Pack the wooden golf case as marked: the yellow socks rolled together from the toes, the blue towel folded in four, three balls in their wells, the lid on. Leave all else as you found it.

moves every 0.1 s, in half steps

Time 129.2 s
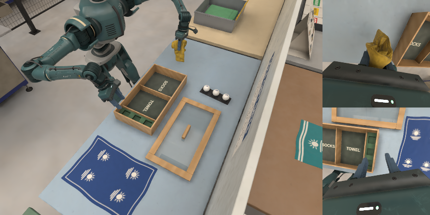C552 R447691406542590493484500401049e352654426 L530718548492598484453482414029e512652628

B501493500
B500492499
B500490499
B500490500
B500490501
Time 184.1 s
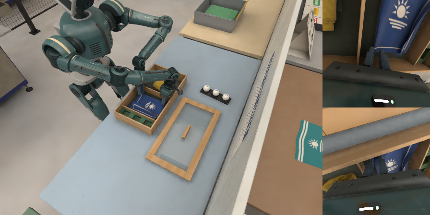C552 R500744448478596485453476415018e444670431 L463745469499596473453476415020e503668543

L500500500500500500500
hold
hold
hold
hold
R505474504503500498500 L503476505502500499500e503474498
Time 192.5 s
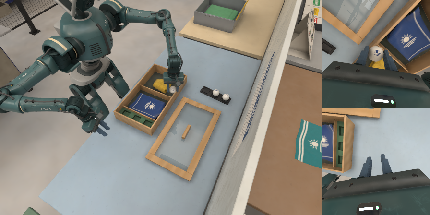C552 R428710377541591493483500402026e331656386 L513722453500600500400500499041e501650525

B498506458
B497508446
B497510437
B497511431
B497511428
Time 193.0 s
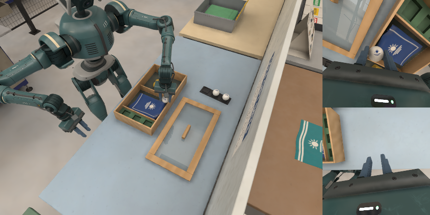C552 R402710377539591484463500407026e308656405 L500722433500600500402500520041e503650506

B497511427
R500500500 B497510431
B498509437
B498508447
B498506459
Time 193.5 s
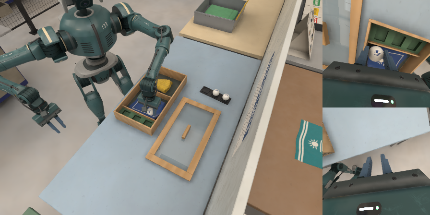C552 R370710382534591475441500419026e287656433 L480722413500600500410500544041e501650483

B498504472
B499502486
hold
hold
hold
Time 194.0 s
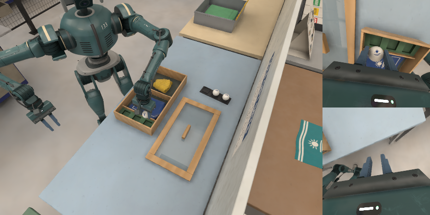C552 R364710385533591474437500423026e283656440 L475722409500600500412500548041e499650478

L498500501
hold
hold
L499520498
L499542498
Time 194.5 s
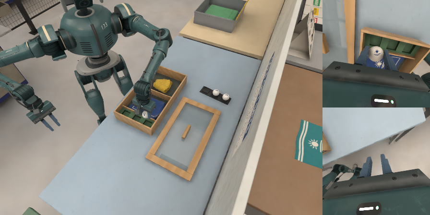C552 R364710385533591474437500423026e283656440 L474723409500600500412500548041e499651478

L498558497
L500562496
L498554497
L499542498
L500534500
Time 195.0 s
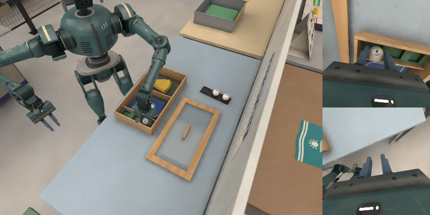C552 R364710385532591474437500423026e283656440 L474738408500600500412500548041e497659476

L501532502500502500510e494510497
L500520500500502500508e494502497
Re500504500 Le497502499
hold
hold
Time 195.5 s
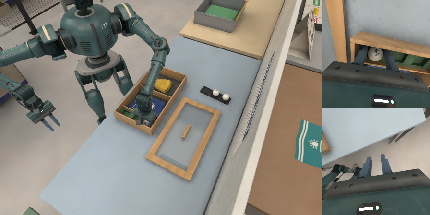C552 R364710385532591474437500423026e283656440 L474742409500600500413500549049e496661476

hold
hold
L500474500
L503442501
L506412503
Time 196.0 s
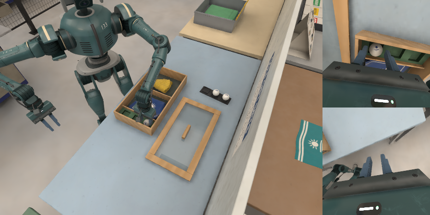C552 R364710385533591474437500423026e283656440 L475734409500600500413500549049e497658476

L514402508498498501500e525442523
L538418522494490501500
L562446536487480501500
L582474547482474501500
L590496552481474499500e565486590
